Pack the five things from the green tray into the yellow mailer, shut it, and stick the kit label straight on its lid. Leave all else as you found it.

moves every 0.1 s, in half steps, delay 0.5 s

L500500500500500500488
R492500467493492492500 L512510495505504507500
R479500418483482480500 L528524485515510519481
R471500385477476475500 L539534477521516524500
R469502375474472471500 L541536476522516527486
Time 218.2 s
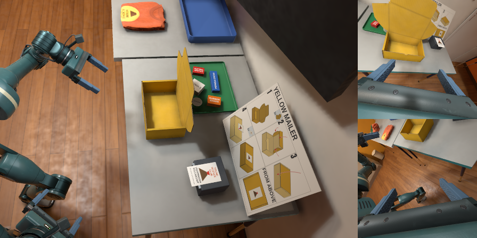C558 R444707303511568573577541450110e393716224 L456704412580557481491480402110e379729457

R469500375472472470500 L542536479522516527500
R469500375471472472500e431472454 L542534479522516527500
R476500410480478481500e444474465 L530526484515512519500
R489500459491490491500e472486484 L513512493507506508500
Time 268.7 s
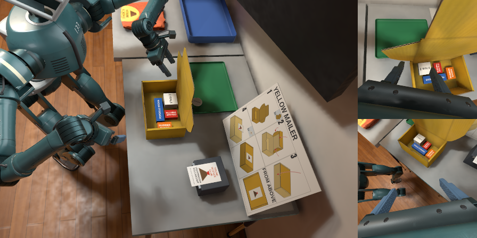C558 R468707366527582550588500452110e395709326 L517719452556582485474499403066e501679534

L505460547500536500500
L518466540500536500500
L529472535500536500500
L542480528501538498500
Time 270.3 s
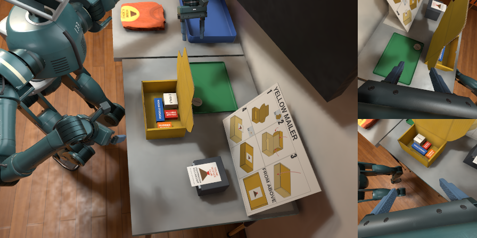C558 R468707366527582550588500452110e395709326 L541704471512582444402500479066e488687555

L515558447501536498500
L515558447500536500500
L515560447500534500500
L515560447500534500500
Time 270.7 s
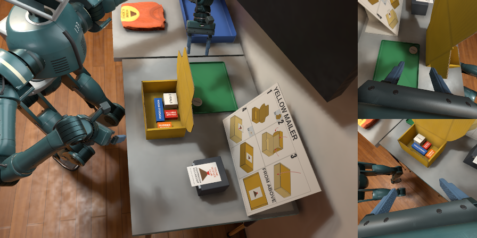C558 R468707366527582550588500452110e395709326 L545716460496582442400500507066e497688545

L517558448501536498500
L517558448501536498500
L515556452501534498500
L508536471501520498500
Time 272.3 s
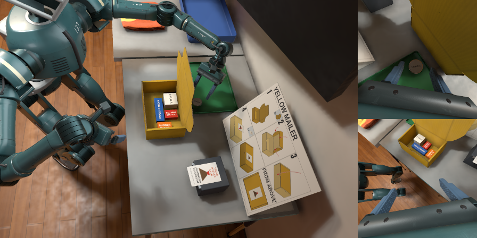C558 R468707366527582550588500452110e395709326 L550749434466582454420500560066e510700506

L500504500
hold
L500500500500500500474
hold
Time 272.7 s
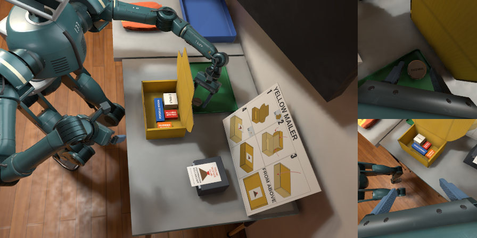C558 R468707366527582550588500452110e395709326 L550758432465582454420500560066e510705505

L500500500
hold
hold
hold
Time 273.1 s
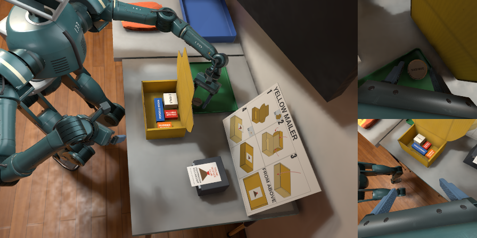C558 R468707366527582550588500452110e395709326 L550758432466582454420500560065e510705504

hold
L500500500500500500490
hold
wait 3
L500462500e501474507
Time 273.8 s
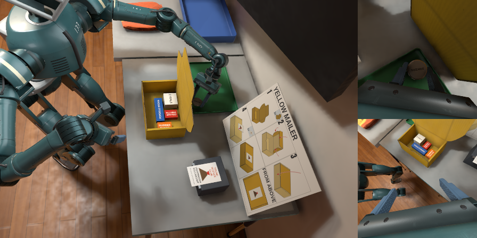C558 R468707366527582550588500452110e395709326 L550758432465582454420500560046e510705504

L499424502
L497406510500494500500
L495412522500486500500
L493416537500476500500
L490420546500468500500
L489422553499464502500
L491420554499464502500
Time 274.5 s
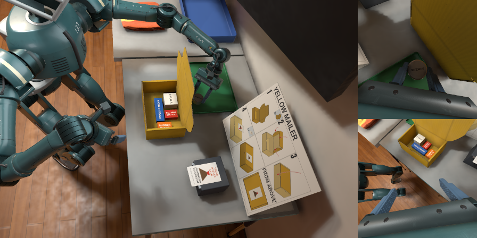C558 R468707365527582550588500452110e395709326 L549746433467582454419500559046e510698508

L491420554499464502500
L488420555500466500500
L488422555500466500500
L486424554499464502500
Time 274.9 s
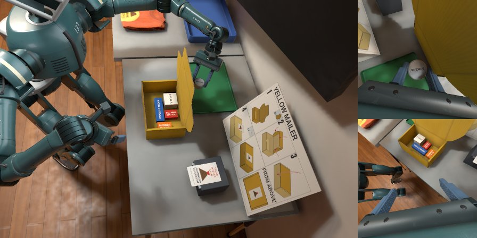C558 R468707366527582550588500452110e395709326 L548728443478582448408500539046e507691525

L477432545499464502500
L467440535500466500500e467482544
L452456520500476500500
L438470507500488500500
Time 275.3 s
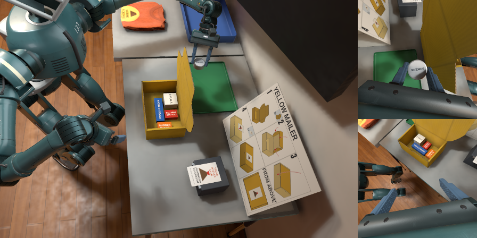C558 R468707366527582550588500452110e395709326 L546711454493582444401501513046e500686539

L424484491
L412494478
L411506468
L418516459
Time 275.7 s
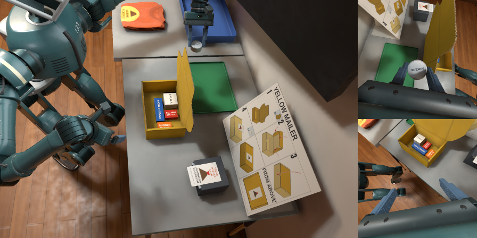C558 R468707366527582550588500452110e395709326 L539698462507582443401501489046e493683549

L434524449
L451532437
L473542428499500502500e529488461
L491548419e534484450
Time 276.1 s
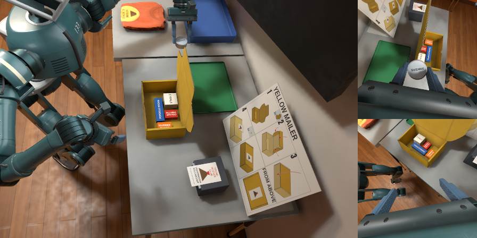C558 R468707366527582550588500452110e395709326 L521697458508582444401501487046e490683553

L503554414
L510558409
L513560408
L515560409
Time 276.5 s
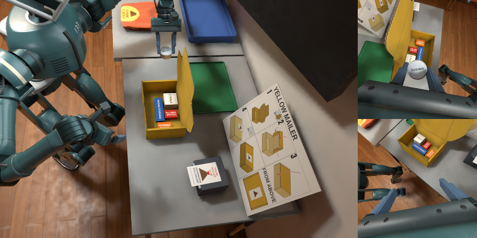C558 R468707366527582550588500452110e395709326 L510704445508582444401500487046e494682548

L515558409
L515558409
L515560407e522512408
L515556416
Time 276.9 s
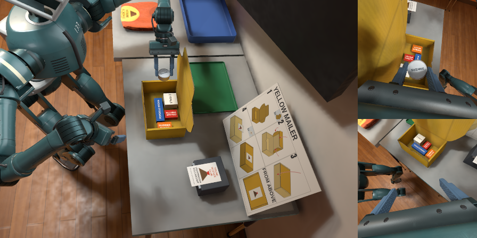C558 R468707366527582550588500452110e395709326 L511716426507582444401500487046e503681533

L511534447
L505512482
L503500499
hold
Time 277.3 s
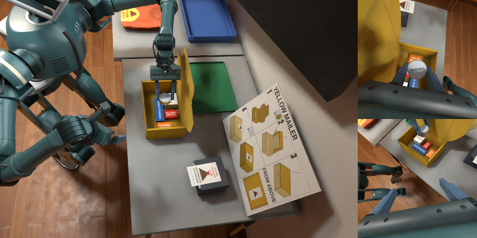C558 R468707366527582550588500452110e395709326 L513729407507582443401500487046e509683514

hold
hold
L503536499502502501500
L506570496502506501500
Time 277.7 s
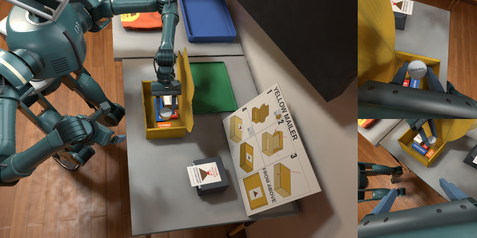C558 R468707366527582550588500452110e395709326 L514733400507582443401500487046e510685507

L505578498
L502564501
L500546500
L500530500
L500516500
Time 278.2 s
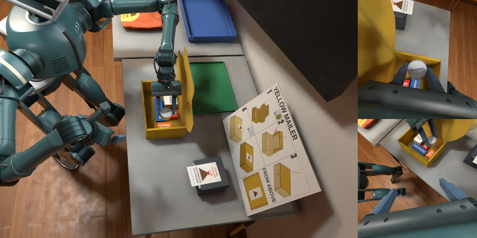C558 R468707366527582550588500452110e395709326 L515739400506582444401500489046e510689506

L500508500500500500510
L500504500500500500509
hold
hold
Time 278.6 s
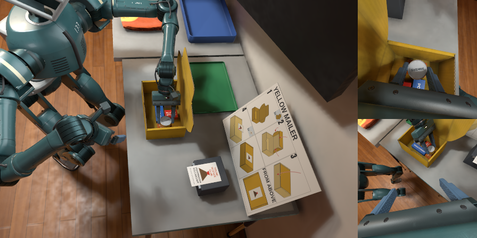C558 R468707366527582550588500452110e395709326 L515751399505582443400500490046e511694505

hold
hold
L500470500
L500440500e498464504
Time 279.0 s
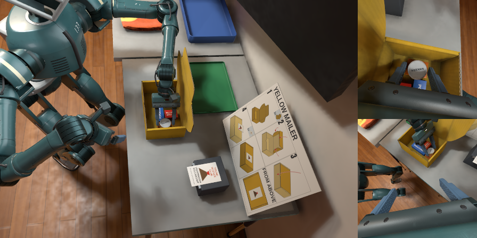C558 R468707366527582550588500452110e395709326 L515753399506582443400500490055e511695505

L500426500
L496428500
L485432499
L474438498
L481464497
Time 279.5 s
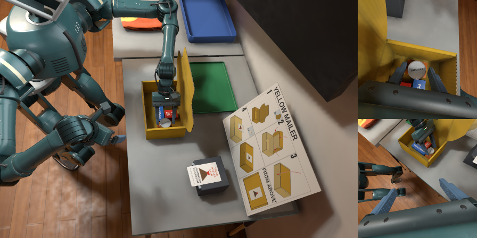C558 R468707366527582550588500452110e395710326 L515747399506582443401500490055e510691506

L494488499
L500500500
hold
hold
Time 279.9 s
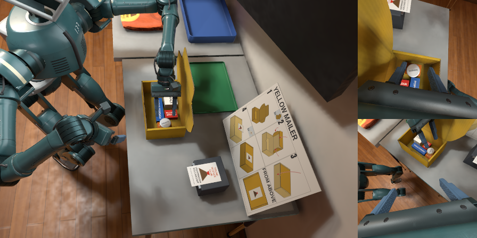C558 R468707366527582550588500452110e395710326 L512732399506582444401500490055e510684506

B500497504
B499492512
B498487521
B497482528
B497478536
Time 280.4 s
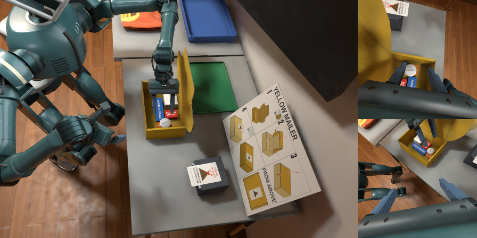C558 R468707366527582550588500452110e395710326 L511730399506582444401500490055e510683506

B497474542
B497470548
B496466553
B496464556
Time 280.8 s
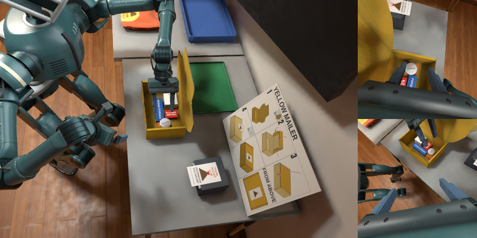C558 R470707366524582552590500457110e400710322 L511730402509582444401500484055e504684508

B496464558
B496463559
B496463559
B496464557
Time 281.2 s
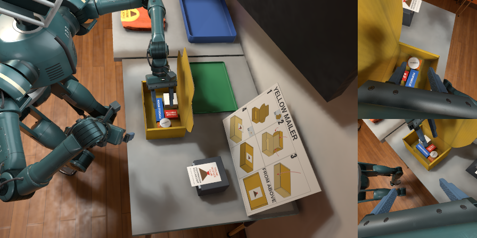C558 R475707366517582555596500471110e412710313 L511730408517582446404500471055e488684512

B497466554
B497469550
B497472545
B497476539
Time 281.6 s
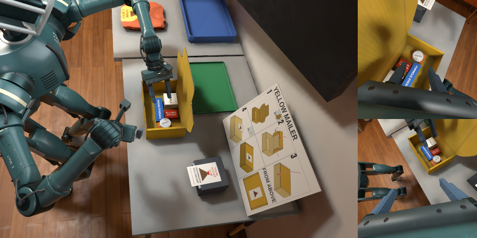C558 R481707368507582557599500488110e428710305 L509730416526582450411500454055e468684514

B497480533
B498485525
B498490516
B499495507
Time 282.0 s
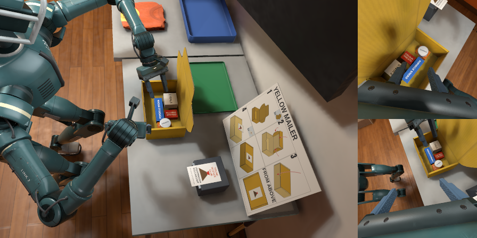C558 R486707371498582557600500503110e443710300 L507730422533582454419500441055e451684513

hold
hold
R542498497500500500479e512480508 L512474530500510500495
R585498491500500500460e528472525 L521446560500522500489
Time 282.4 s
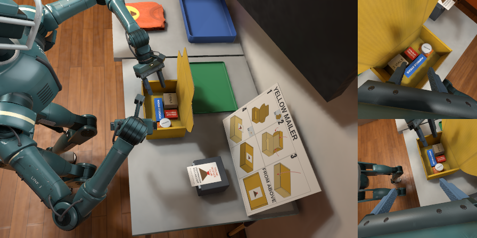C558 R488707373494582557599500511110e451710299 L505730425537582457424500435055e442684512

R602498489500498500460e536466536 L526434573500526500500
R604498490500498500460e536462540 L525436571500526500495
R610496491501500498460 L524436568498526499500
R613496494501500498460 L523438570500524500494
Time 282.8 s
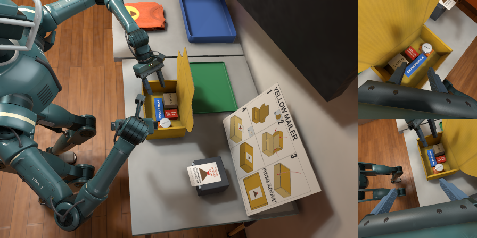C558 R491707372494582557599500511109e452708299 L505728427536582456422500437053e441683513

R603500505500500500460 L527438574500524500500
R589502518498500499467 L533438577501526498497
R573504537 L535458569501526498500
R561504553 L533482555500524500500
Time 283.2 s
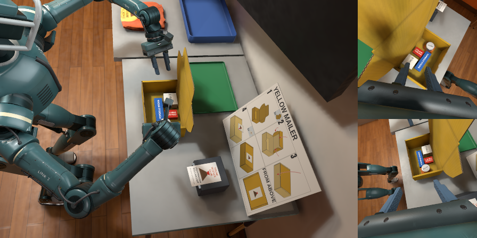C558 R514706370493582557599500512072e461700309 L511714443527582449412500453040e438683516

R537504541501500498500 L540514540500524500500
R515502519 L547540531501524498500
L535538515503516499500
L515518505502506501500
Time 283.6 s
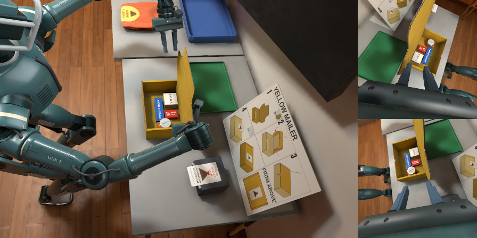C558 R533707374492582557599501513036e469690328 L518702459517582445404500470031e441680512

hold
hold
R497520514500500500496 L499520484501498498496
R497538528500498500500 L499538470
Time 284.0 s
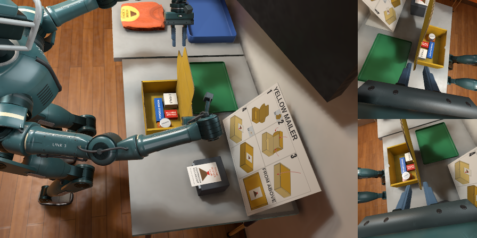C558 R538707379492582557599500513030e471686338 L526707465508582443401500487031e449682501

R496542530499498502496 L500542469501498498496
R495534527 L500536473
R497524519500500500496 L499526479500498500496
R500516513 L501518485
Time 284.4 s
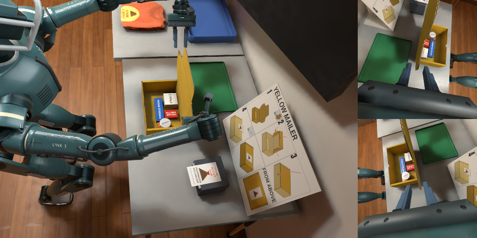C558 R538709380493582557599500513027e471687337 L526709464508582443401500486027e449682501

R499510506500498500496 L502508492500500500496
R499504502
hold
R500498500500500500496 L500500500500500500496
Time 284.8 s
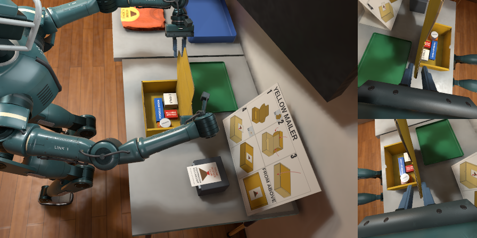C558 R537716386492582557599500514019e471693337 L526717458509582444401501485019e448687503

hold
R500500500500500500497 L500500500500500500497
hold
R500500500500500500497 L500500500500500500497
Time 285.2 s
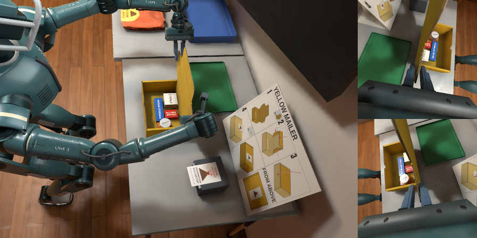C558 R537718387491582557599500515015e472694337 L526718457509582444401501485015e449687503

hold
hold
hold
R496500500500512500500 L496500500498488499500
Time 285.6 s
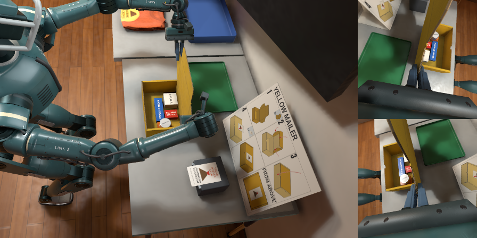C558 R537717387491582557599500515005e472693337 L526718457509582444401500485005e449687503

R492500498500526500506 L491498500497476501506
R487500498501536498500 L487498498497466501500
R487500500500544500500 L487498495497458501500
R484500501498548499500 L485498495500452500500e461482545
R481500502499550497500 L483498494503448499500
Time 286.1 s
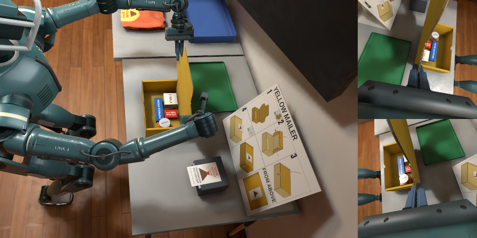C558 R537717387493582557599500511002e471695335 L526718457511582444402501482003e448687504

R478502504499552497500 L482500491503448499500
R479502505496552498500 L483502489503448499500
R480502508496550498500 L483502489502448501500
R480502508496552498500 L482500487502448501500
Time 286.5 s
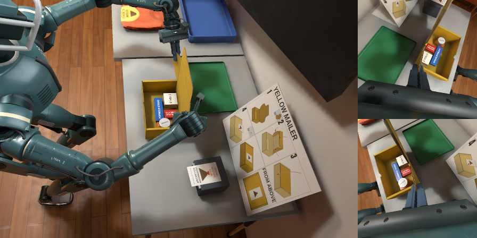C558 R534717387512582556598499481003e467702322 L523718456527582449411501454003e440686514

R480504508498552499500 L483502485502448501500
R479506510499552497500 L484504483502448501500
R481506511501550498500 L487506482500450500500
R483508512502550501500 L487506482498450499500
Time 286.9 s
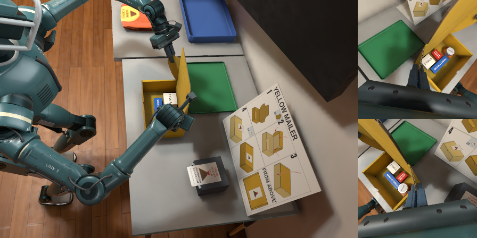C558 R530718388533583546584496445003e463704313 L519718454545582466435504424003e435681519

R483510512504548500500 L487506482496452498500
R482510513505546498500 L487508482496454498500
R483512512505544498500 L488510483494456499500e522484466
R485514512507540499500 L488512483492458498500e518484469
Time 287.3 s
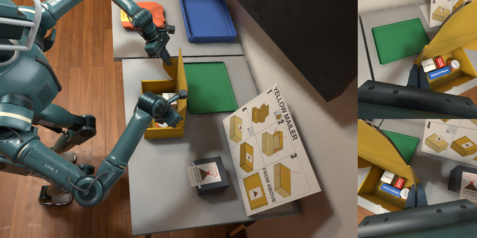C558 R525718389550582529556495417003e463703313 L516719451556582486469505405003e436675516

R483516512509534500500 L486514484490466497500e515492474
R480520508509526500500 L482518487491474495500e512504486
R478524504508514497500 L479522489492486494500
R478528500506504492500 L477526493496494489500
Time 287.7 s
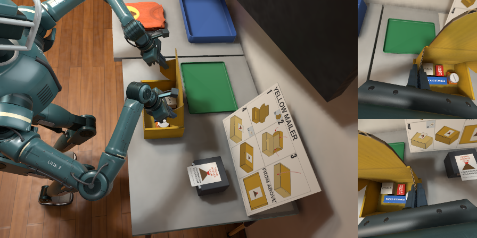C558 R522719392559580513524498403003e466703319 L513720448560580504504502400003e440672510

R479532498507500486500 L478530495498500486500
R479534498506498483500 L478532495500502482500
R480536499505498482500 L480536495500502482500
R483538498505498485500 L482538495500502482500
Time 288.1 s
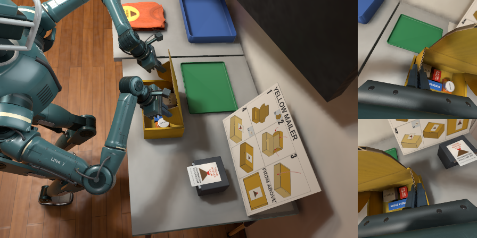C558 R517722393564577505504503400003e466706321 L510723445563577513524497403003e442671506

R485540499505496485500 L484540496502502483500
R487540498505496485500 L486540497501502485500
R491538500505498485500 L490536497501502485500e510522494
R493534501503498486500 L494532499503500486500
